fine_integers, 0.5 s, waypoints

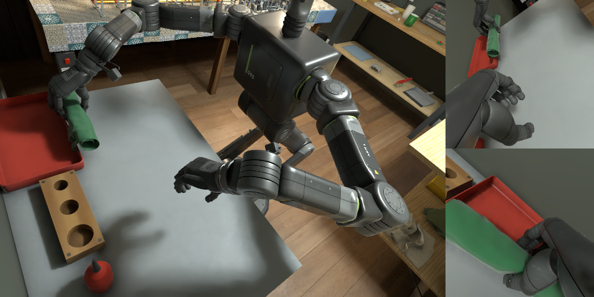R 653 -163 71, 8 1 -100, 99 12 8, 33, tips 17 14 125, 21 63 126, 4 61 126, -13 59 122, -28 57 109. L 473 254 132, 0 -1 -100, -30 95 -1, 40, tips 15 -19 125, 21 -74 126, 4 -75 126, -13 -75 121, -27 -77 109. Base. Camera 729 494 672, -52 -44 -73, -80 55 24
65307,-16263,7086,20520,23059,949,3285,1690,1422,12511,2146,6294,12643,424,6120,12564,-1273,5881,12191,-2767,5662,10921,47288,25371,13217,4736,-31016,101,4030,1517,-1907,12455,2079,-7418,12584,386,-7456,12555,-1267,-7458,12146,-2732,-7654,10918,0,0,0

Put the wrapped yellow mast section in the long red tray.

72107,-16029,5183,20498,23018,983,1765,1574,3532,12194,2092,5274,12331,420,5591,12357,-1254,5688,12127,-2750,5615,10919,47268,25383,13226,4734,-31016,117,4022,1527,-1997,12470,2076,-7423,12582,389,-7462,12551,-1345,-7424,12231,-2809,-7596,10960,0,-2,2
